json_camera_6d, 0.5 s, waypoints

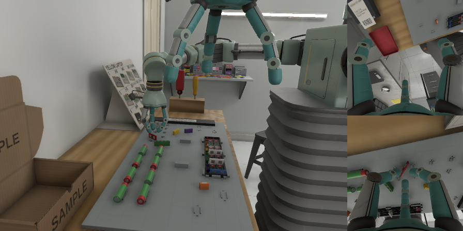R -76 48 1005, -3 96 28, 73 -17 67, 23, tips 0 -19 147, 17 9 147, -17 10 146. L 65 -67 396, -3 96 27, -7 -27 96, 142, tips 0 82 147, 71 -41 147, -71 -41 147. Base. Camera 376, 3 -96 -27
{"right": {"position": [-0.076, 0.048, 1.005], "rotation": [-0.686, -0.224, 0.692, 0.726, -0.165, 0.667], "gripper": 0.023, "thumb": [0.000, -0.019, 0.147], "index": [0.017, 0.009, 0.147], "middle": [-0.017, 0.010, 0.146]}, "left": {"position": [0.065, -0.067, 0.396], "rotation": [-0.997, -0.010, -0.073, -0.067, -0.272, 0.960], "gripper": 0.142, "thumb": [0.000, 0.082, 0.147], "index": [0.071, -0.041, 0.147], "middle": [-0.071, -0.041, 0.147]}, "base": [0.000, 0.000, 0.000]}

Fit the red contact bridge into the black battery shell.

{"right": {"position": [-0.077, 0.068, 1.010], "rotation": [-0.687, -0.225, 0.692, 0.726, -0.165, 0.667], "gripper": 0.023, "thumb": [0.000, -0.019, 0.147], "index": [0.017, 0.009, 0.147], "middle": [-0.017, 0.010, 0.146]}, "left": {"position": [0.065, -0.067, 0.396], "rotation": [-0.997, -0.010, -0.073, -0.067, -0.272, 0.960], "gripper": 0.142, "thumb": [0.000, 0.082, 0.147], "index": [0.071, -0.041, 0.147], "middle": [-0.071, -0.041, 0.147]}, "base": [0.000, 0.000, 0.000]}
